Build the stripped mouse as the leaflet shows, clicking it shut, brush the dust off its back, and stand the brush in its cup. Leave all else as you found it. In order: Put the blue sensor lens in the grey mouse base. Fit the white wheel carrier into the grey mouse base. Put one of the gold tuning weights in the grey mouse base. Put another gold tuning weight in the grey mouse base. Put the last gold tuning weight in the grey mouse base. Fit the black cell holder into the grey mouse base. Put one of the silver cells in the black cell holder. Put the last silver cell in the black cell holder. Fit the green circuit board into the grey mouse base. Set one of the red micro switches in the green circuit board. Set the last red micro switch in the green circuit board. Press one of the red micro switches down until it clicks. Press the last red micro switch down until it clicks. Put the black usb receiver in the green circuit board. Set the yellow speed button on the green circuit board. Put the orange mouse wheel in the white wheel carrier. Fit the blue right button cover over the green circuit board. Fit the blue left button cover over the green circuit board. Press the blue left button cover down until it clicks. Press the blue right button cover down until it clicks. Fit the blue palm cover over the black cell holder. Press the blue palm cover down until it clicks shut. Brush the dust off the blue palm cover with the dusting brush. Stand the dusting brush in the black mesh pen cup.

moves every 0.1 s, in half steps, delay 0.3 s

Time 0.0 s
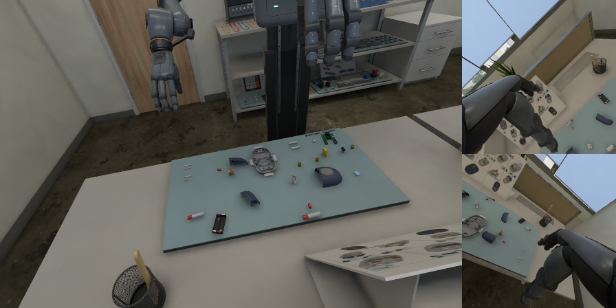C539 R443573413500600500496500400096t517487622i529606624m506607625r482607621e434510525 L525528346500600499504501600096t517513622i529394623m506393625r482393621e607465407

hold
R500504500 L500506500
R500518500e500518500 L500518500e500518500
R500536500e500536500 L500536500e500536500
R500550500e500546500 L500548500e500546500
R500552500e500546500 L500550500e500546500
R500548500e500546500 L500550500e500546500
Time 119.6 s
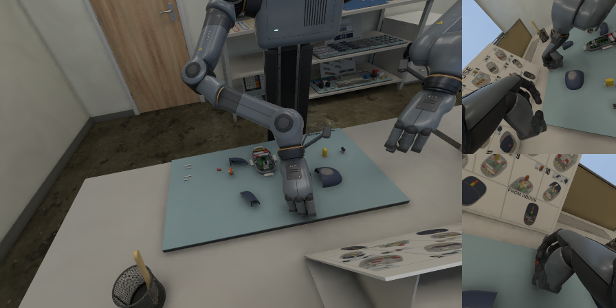C539 R530626339522597496480500402001t517533608i525557609m506544575r487541567e462565431 L586597354501600499574500568004t518468608i525439609m506457574r487460567e663518430

R490468516500498500500t501502499i500497499m500500497r500500497
R476464533501496499500t500502499m500500497
R461464554501494499500r500501498
R450472571500492500500
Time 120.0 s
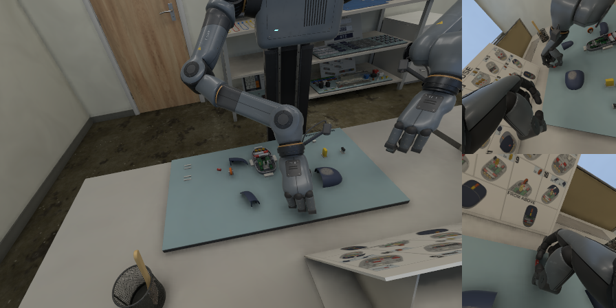C539 R529623340522597496480500402001t517533607i525557609m506544571r487541563e461565431 L586597354501600499574500568004t518468608i525439609m506457574r487460567e663518430

R443480581500490500500e423472561
R443488584500490500500t501503499e424466568
R441496585501490501500t501504499i500497498e431462573
R443504581501492501500i500496498m500500499r500500499
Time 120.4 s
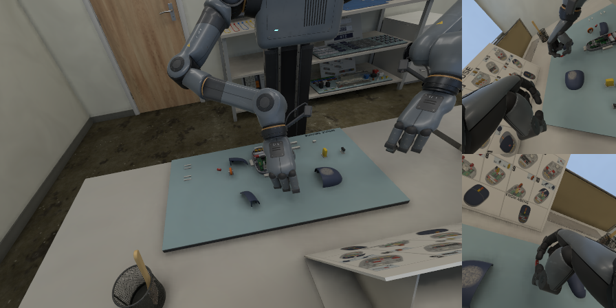C539 R520616352522597497485500401001t517533607i525557609m506544568r487541561e449562439 L586597354501600499574500568004t518468608i525439609m506457574r487460567e663518430

R447514574501492499500m500500498
R459524558501494499500t501505498r500500498
R476530533500496500500m500500498
R490526513t501503499i500497499
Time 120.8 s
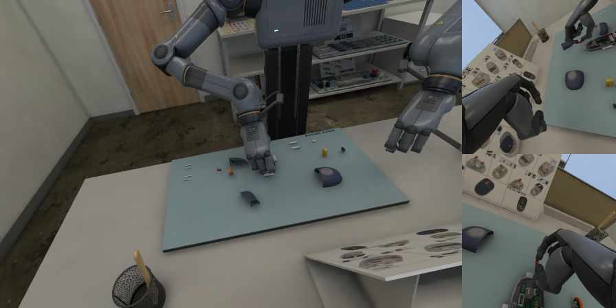C539 R508615369522598498491500400001t517533608i525557609m506544568r487542560e434555454 L586597354501600499574500568004t518468608i525439609m506457574r487460567e663518430

R497518503m500500501r500500501
R500508500t500503499
R500504500m500500502r500500502
R500502500
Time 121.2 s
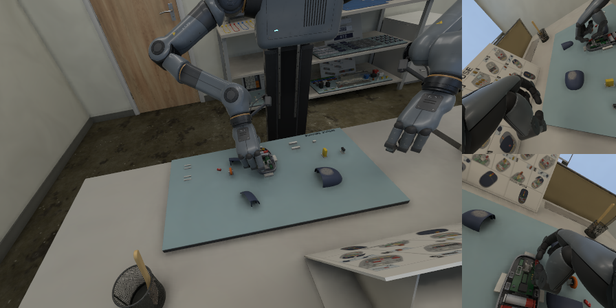C539 R503621376522597498494500400001t517533608i525557609m506544566r487542559e430552463 L586597354501600499574500568004t518468608i525439609m506457574r487460567e663518430

hold
hold
R500500503501508499500
R500500506500516497500
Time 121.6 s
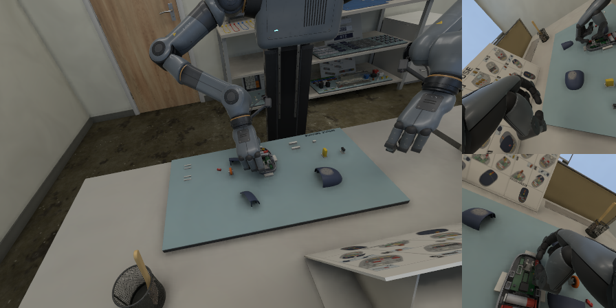C539 R503622376522597498494500400001t517533608i525557609m506544568r487542560e431553463 L586597354501600499574500568004t518468608i525439609m506457574r487460567e663518430

R501502504
R501504501499504499500
hold
R499504499
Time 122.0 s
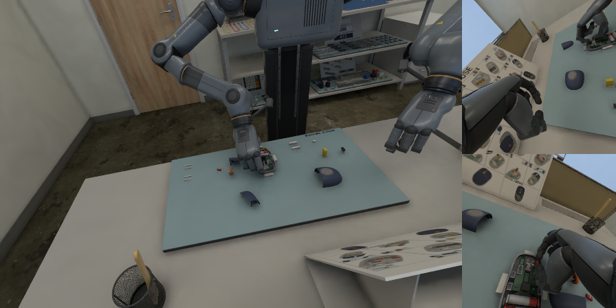C539 R503622376523597497487500401001t517533608i525557609m506544568r487542561e431554463 L586597354501600499574500568004t518468608i525439609m506457574r487460567e663518430

hold
hold
hold
hold
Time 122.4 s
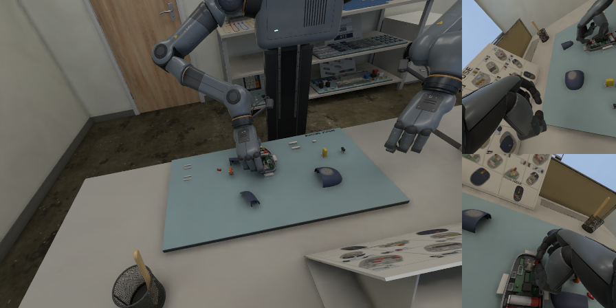C539 R503622376524597496486500401000t517533608i525556609m506544568r487542561e432555464 L586597354501600499574500568004t518468608i525439609m506457574r487460567e663518430

hold
hold
Rt501503499i500496498
Rt501504499
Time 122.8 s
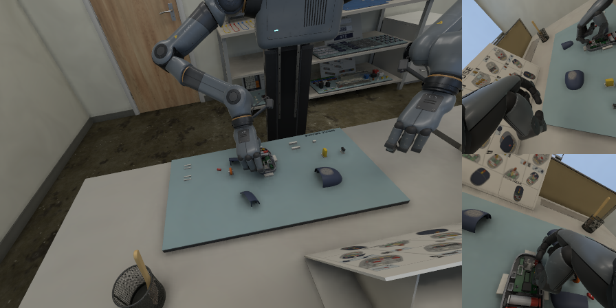C539 R503622376524597497486500401000t517533608i525556609m506544568r487542561e432555464 L586597354501600499574500568004t518468608i525439609m506457574r487460567e663518430

Rm500500499r500500499
Ri500495497
Rm500500498r500500498
hold
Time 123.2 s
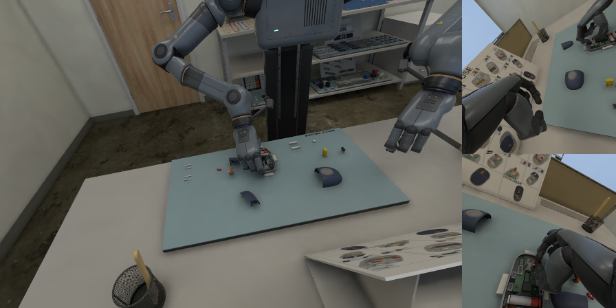C539 R503622376524597497486500401000t517533608i525556609m506544568r487542561e432555464 L586597354501600499574500568004t518468608i525439609m506457574r487460567e663518430

hold
hold
hold
hold
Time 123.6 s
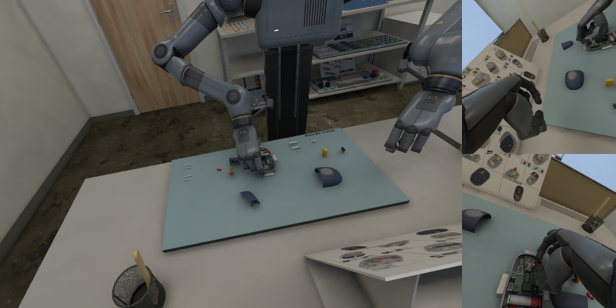C539 R503622376524597497486500401000t517533608i525556609m506544566r487542559e432555464 L586597354501600499574500568004t518468608i525439609m506457574r487460567e663518430

hold
hold
hold
hold
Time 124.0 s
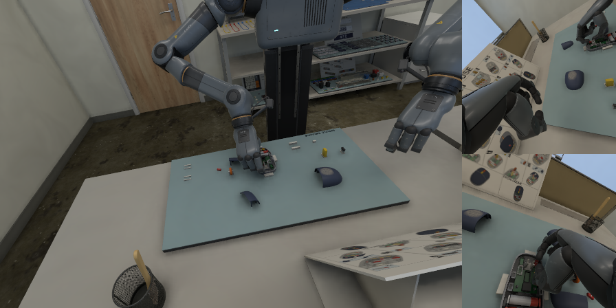C539 R503622376524597497486500401000t517533608i525556609m506544566r487542559e432555464 L586597354501600499574500568004t518468608i525439609m506457574r487460567e663518430

hold
hold
hold
hold
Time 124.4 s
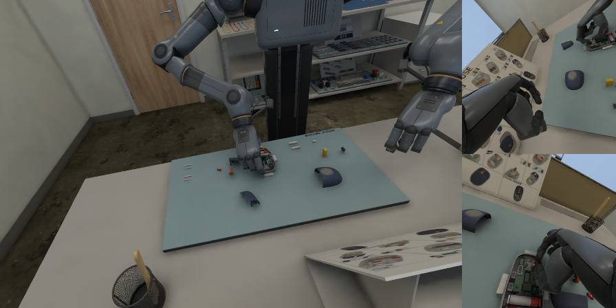C539 R503622376524597497486500401000t517533608i525556609m506544566r487542559e432555464 L586597354501600499574500568004t518468608i525439609m506457574r487460567e663518430

hold
hold
hold
hold
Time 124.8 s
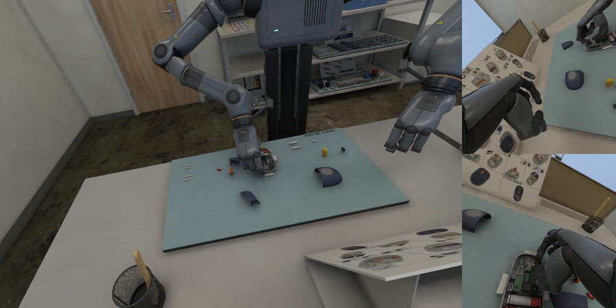C539 R503622376524597497486500401000t517533608i525556609m506544566r487542559e432555464 L586597354501600499574500568004t518468608i525439609m506457574r487460567e663518430

hold
hold
hold
hold
hold
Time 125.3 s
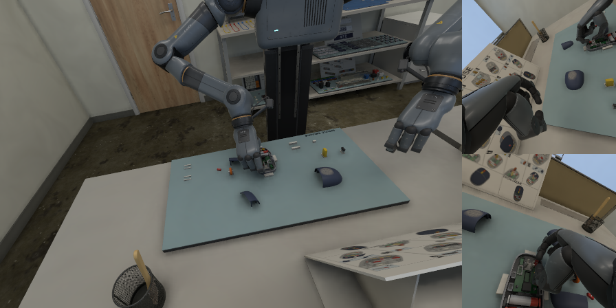C539 R503622376524597497486500401000t517533608i525556609m506544566r487542559e432555464 L586597354501600499574500568004t518468608i525439609m506457574r487460567e663518430

hold
hold
hold
hold
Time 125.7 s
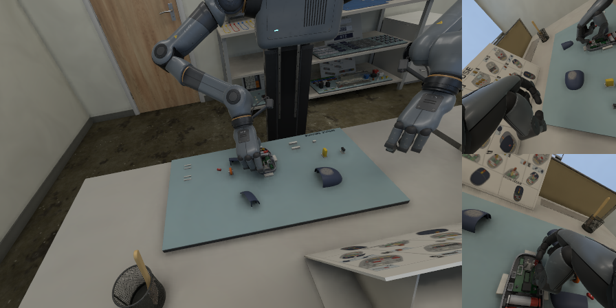C539 R503622376524597497486500401000t517533608i525556609m506544566r487542559e432555464 L586597354501600499574500568004t518468608i525439609m506457574r487460567e663518430

hold
hold
hold
hold
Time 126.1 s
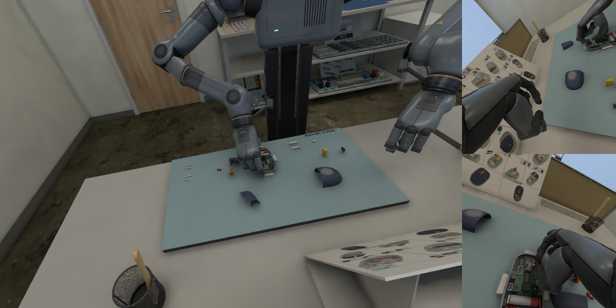C539 R503622376524597497486500401000t517533608i525556609m506544566r487542559e432555464 L586597354501600499574500568004t518468608i525439609m506457574r487460567e663518430

hold
hold
hold
hold
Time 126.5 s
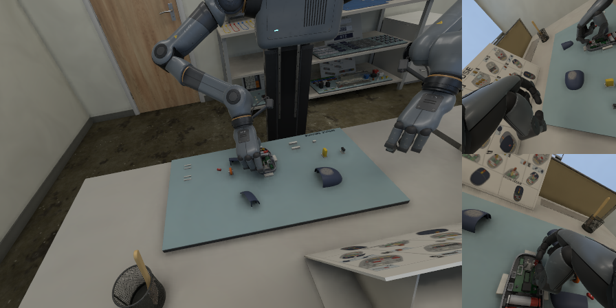C539 R503622376524597497486500401000t517533608i525556609m506544566r487542559e432555464 L586597354501600499574500568004t518468608i525439609m506457574r487460567e663518430

hold
hold
hold
hold
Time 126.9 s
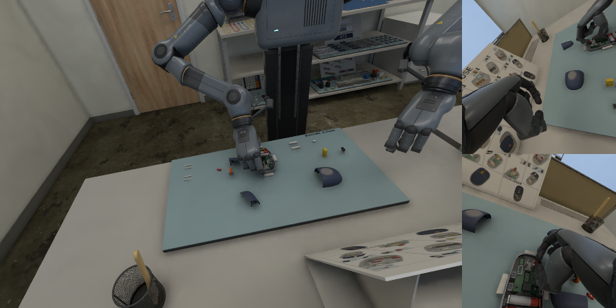C539 R503622376524597497486500401000t517533608i525556609m506544566r487542559e432555464 L586597354501600499574500568004t518468608i525439609m506457574r487460567e663518430

hold
hold
hold
hold
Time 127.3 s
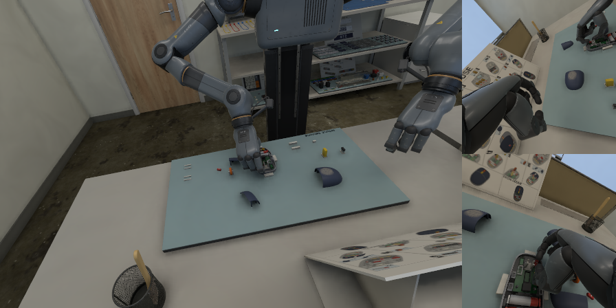C539 R503622376524597497486500401000t517533608i525556609m506544566r487542559e432555464 L586597354501600499574500568004t518468608i525439609m506457574r487460567e663518430

hold
hold
hold
hold
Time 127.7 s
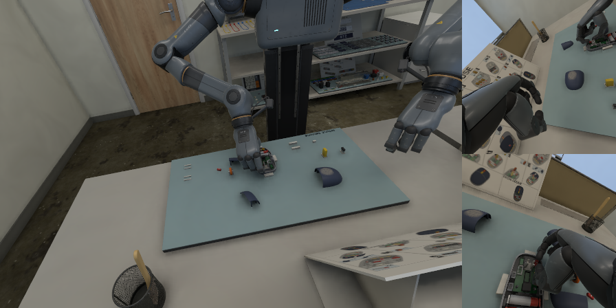C539 R503622376524597497486500401000t517533608i525556609m506544566r487542559e432555464 L586597354501600499574500568004t518468608i525439609m506457574r487460567e663518430

hold
hold
hold
hold
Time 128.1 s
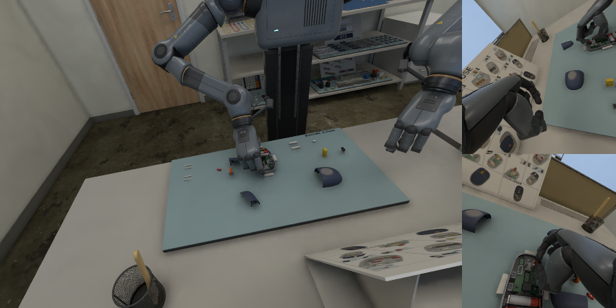C539 R503622376524597497486500401000t517533608i525556609m506544566r487542559e432555464 L586597354501600499574500568004t518468608i525439609m506457574r487460567e663518430

hold
hold
Rt501502499i500498499
Rt500500499i500499500
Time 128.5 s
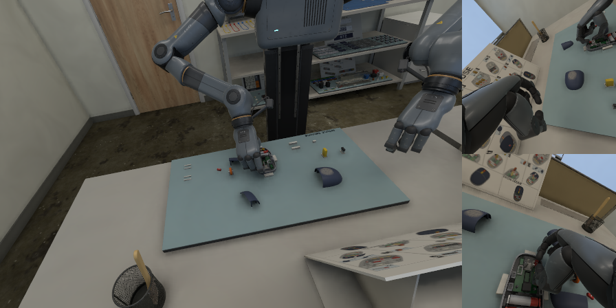C539 R503622376524597497486500401000t517533608i525556609m506544566r487542559e432555464 L586597354501600499574500568004t518468608i525439609m506457574r487460567e663518430

Rt500499500i500501500
Rt500498500i500502500
Rt500497501i500503500
Rt500496500i500504500
